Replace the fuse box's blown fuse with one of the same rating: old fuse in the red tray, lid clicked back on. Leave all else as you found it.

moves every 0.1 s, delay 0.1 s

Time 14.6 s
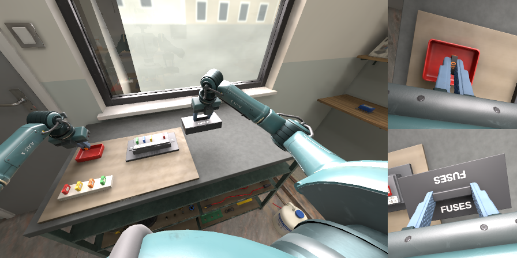C539 R509588377490593535596500529059e574566322 L375613354490593536596500528008e391568260

L502511499
L501503499500500500500
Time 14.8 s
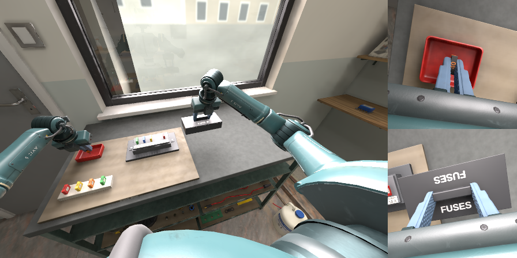C539 R509588377490593535596500529059e574566322 L375617353490593536596500528013e391570259

L500500499
hold
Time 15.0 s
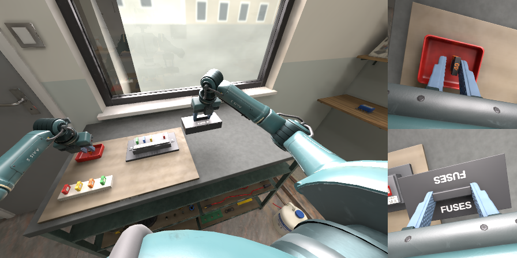C539 R509588377490593535596500529059e574566322 L376617353489593536596500528024e391570259

hold
hold
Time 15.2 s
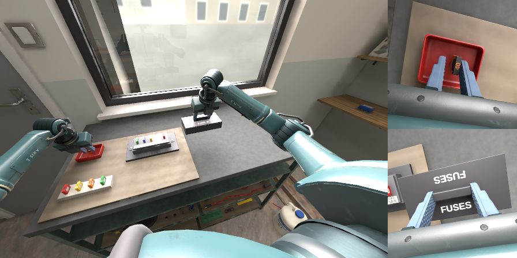C539 R509588377490593535596500529059e574566322 L375617353490593536596500528024e391570259

L500484500
L502469497
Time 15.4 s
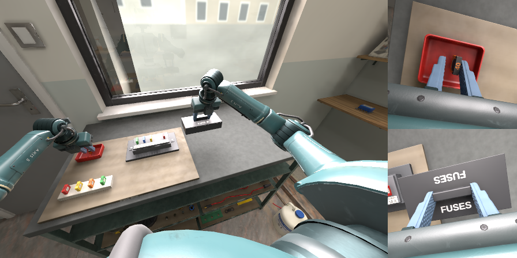C539 R509588377490593535596500529059e574566322 L375617353490593536596500528024e391569259

L510468484
L520479470499501500500
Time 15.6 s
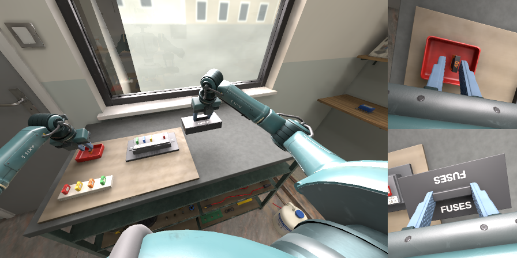C539 R509588377490593535596500529059e574566322 L376609352489593536596500528024e388568256

L526491459498501499500e483514467
L529498454498500499500
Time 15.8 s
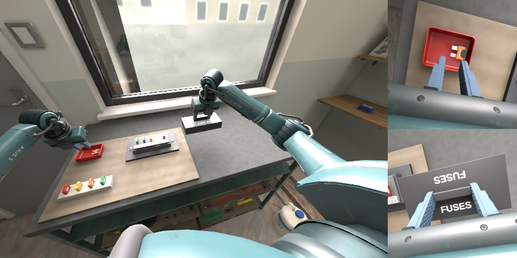C539 R509588377489593535596500529059e574566322 L381605344490593536596500527024e384570250

L531502451498500499500
L531502451498500499500
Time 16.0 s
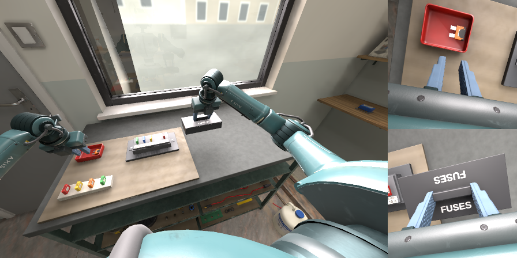C539 R509588377489593535596500529059e574566322 L387605334490593535596500528024e381573241

L531503452497500499500
L530503454
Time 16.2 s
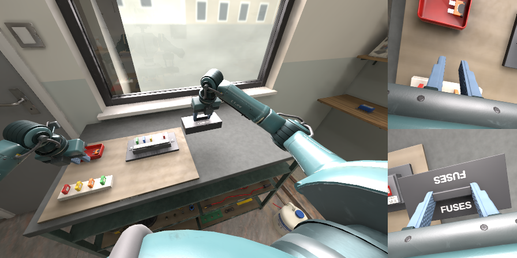C539 R509588377489593535596500529059e574566322 L396605321490594533596500528024e378574234

L525502462498501499500
L518501471
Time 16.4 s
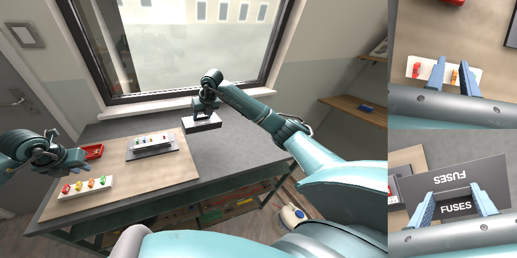C539 R509588377489593535596500529059e574566322 L400606314490594532596500527024e377575229

L510501484
hold
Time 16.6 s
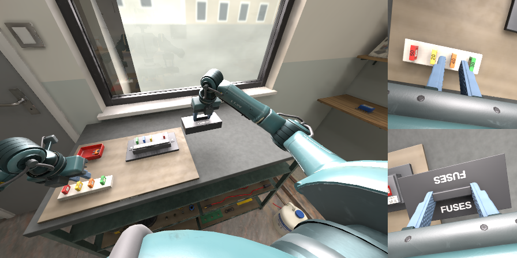C539 R509588377490593535596500529059e574566322 L403606309491594532596500527024e376575227

hold
hold
